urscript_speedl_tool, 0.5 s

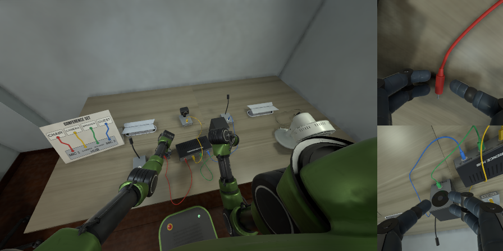R 225 662 405, 9 89 45, -99 4 13, 26, tips 0 -22 145, 12 21 147, -12 21 147. L -185 911 418, 3 100 3, -76 4 -65, 26, tips 0 22 129, 12 -21 131, -12 -21 131. Base. Camera 1662, 0 78 63, 100 0 0

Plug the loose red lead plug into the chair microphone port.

speedl(in_tool([0.000, 0.000, 0.000, 0.00, 0.00, 0.00]), a=5) # right
rq_move(202) # right
set_thumb([0.000, 0.000, 0.000]) # right
set_index([0.000, 0.000, 0.000]) # right
set_middle([0.000, 0.000, 0.000]) # right
speedl(in_tool([0.000, 0.001, 0.004, 0.00, 0.00, 0.00]), a=5) # left
rq_move(221) # left
set_thumb([0.000, -0.008, 0.001]) # left
set_index([0.000, 0.010, 0.000]) # left
set_middle([0.000, 0.014, 0.000]) # left
set_base([0.000, 0.000, 0.000])
